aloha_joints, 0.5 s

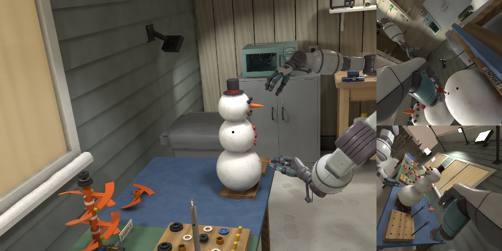R joints 51 67 -30 100 116 -45 -63, 718 -344 356, 46 32 -83, 33 80 49, 78, tips 21 9 153, 30 107 154, 6 107 154. L joints 80 44 -123 99 -85 -69 61, 687 120 128, 97 3 22, 1 98 -18, 7, tips 22 -39 153, 24 -76 155, 9 -55 79. Torso joints 535. Base. Camera 484 1828 914, 31 -90 -32, -95 -30 -10
[1.396, 0.770, -2.142, 1.734, -1.479, -1.201, 1.071, 0.06, 0.022, -0.039, 0.153, 0.024, -0.076, 0.155, 0.009, -0.055, 0.079, 0.882, 1.165, -0.523, 1.746, 2.032, -0.783, -1.100, 0.66, 0.021, 0.009, 0.153, 0.030, 0.107, 0.154, 0.006, 0.107, 0.154, 0.535, 0.000, 0.000, 0.000]

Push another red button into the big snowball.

[1.400, 0.748, -2.145, 1.702, -1.467, -1.208, 1.076, 0.00, 0.024, -0.049, 0.150, 0.025, -0.067, 0.152, 0.009, -0.056, 0.079, 0.878, 1.163, -0.524, 1.744, 2.033, -0.783, -1.102, 0.66, 0.021, 0.008, 0.153, 0.030, 0.107, 0.154, 0.006, 0.106, 0.154, 0.536, 0.000, 0.000, 0.000]
